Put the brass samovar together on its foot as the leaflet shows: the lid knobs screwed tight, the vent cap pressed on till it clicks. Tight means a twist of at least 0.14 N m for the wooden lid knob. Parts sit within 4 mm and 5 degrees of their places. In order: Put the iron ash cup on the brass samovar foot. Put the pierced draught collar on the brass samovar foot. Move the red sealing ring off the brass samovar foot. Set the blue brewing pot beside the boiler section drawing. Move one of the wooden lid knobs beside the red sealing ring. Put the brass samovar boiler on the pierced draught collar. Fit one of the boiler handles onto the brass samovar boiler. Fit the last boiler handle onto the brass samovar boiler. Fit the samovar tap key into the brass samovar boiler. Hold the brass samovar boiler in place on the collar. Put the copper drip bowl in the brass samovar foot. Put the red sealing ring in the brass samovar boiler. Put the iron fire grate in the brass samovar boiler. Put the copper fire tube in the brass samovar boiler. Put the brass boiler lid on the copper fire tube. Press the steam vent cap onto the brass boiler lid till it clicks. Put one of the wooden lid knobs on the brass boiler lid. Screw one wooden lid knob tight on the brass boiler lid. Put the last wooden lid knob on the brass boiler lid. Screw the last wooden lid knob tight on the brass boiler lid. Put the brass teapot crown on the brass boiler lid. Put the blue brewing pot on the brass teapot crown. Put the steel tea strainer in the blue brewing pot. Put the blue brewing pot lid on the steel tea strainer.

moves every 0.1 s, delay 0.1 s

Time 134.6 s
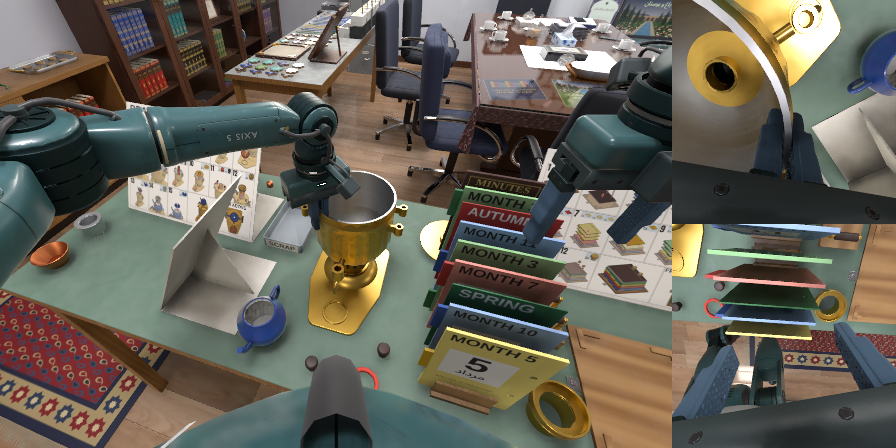C546 R565565306500600500600500501085e627529268 L490607353501600500412501453005e431542308 E500545

L501493500
hold
L501495500
hold
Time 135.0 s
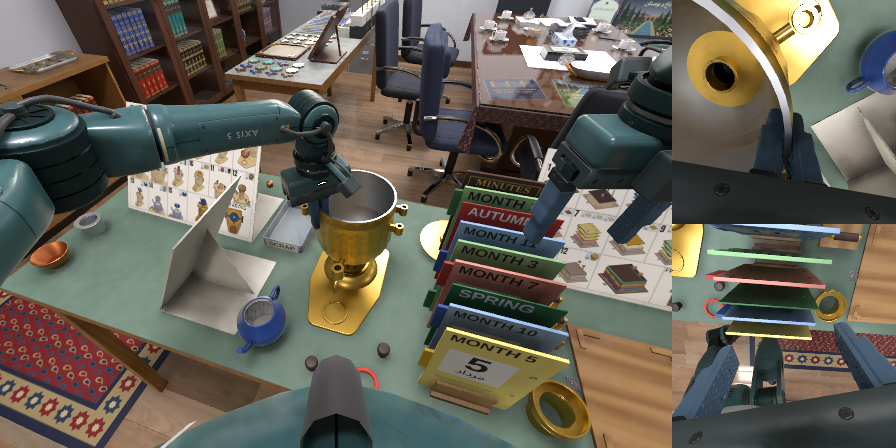C546 R565564306500600500600500501085e627529268 L490607353501600500412501453005e431541308 E500545

hold
L502496499
L503496498
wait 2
L501497500
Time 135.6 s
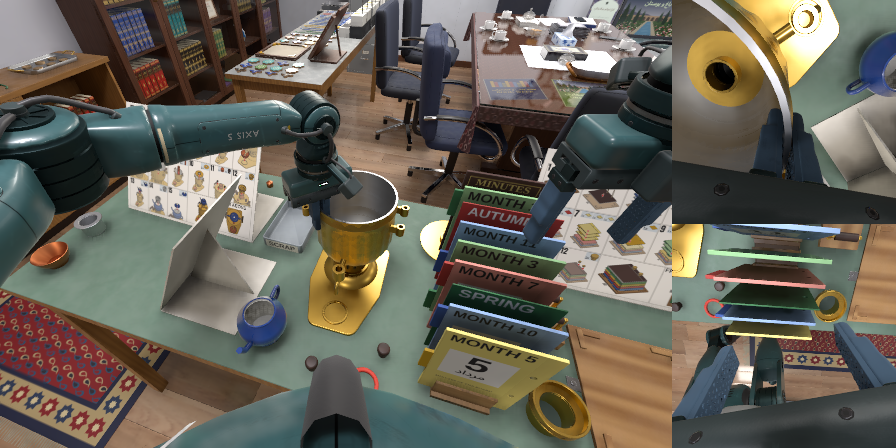C546 R565564306500600500600500501085e627529268 L491607352501600500412501453005e431541308 E500545

L501499500
L501500500
L501500500
L501501500
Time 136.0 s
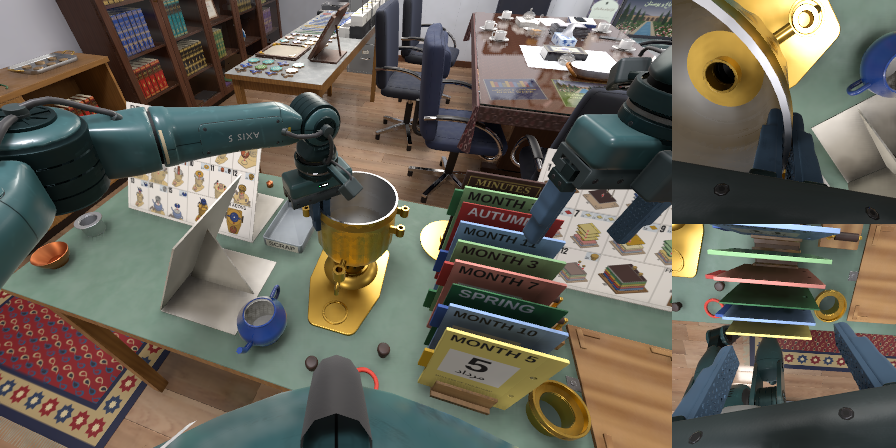C546 R565564306500600500600500501085e627529268 L491607353501600500412501453005e431542308 E500545

L501503500
hold
hold
L501500500501499498500
